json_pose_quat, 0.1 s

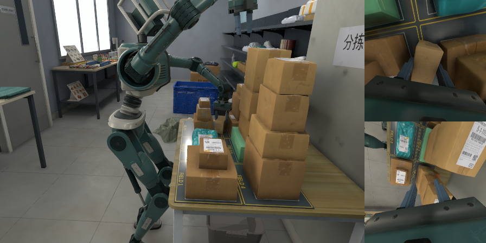R 488 -181 1336, 18 4 -98, 87 46 18, 44. L 479 207 806, 0 0 -100, -92 38 0, 55. Base. Camera 281 -1242 1307, -4 94 -34, 100 5 3
{"right": {"position": [0.488, -0.181, 1.336], "rotation": [0.066, 0.515, 0.852, 0.064], "gripper": 0.044}, "left": {"position": [0.479, 0.207, 0.806], "rotation": [0.001, 0.556, -0.831, 0.001], "gripper": 0.055}, "base": [0.000, 0.000, 0.000]}

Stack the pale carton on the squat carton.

{"left": {"position": [0.478, 0.206, 0.814], "rotation": [0.001, 0.557, -0.831, 0.000], "gripper": 0.045}}
